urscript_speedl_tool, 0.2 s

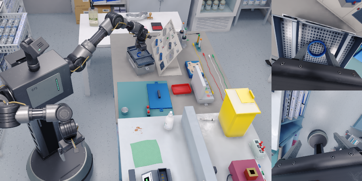R -278 1279 782, 0 100 0, -74 0 -68, 110. L 90 1418 1782, 1 100 -1, 40 -1 -92, 59. Base. Camera 1532, 3 72 69, 100 -4 0

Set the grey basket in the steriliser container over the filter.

speedl(in_tool([0.000, 0.000, 0.000, 0.00, 0.00, 0.00]), a=5) # right
rq_move(0) # right
speedl(in_tool([0.003, -0.006, 0.037, 0.00, 0.00, 0.00]), a=5) # left
rq_move(142) # left
set_base([0.000, 0.000, 0.00])
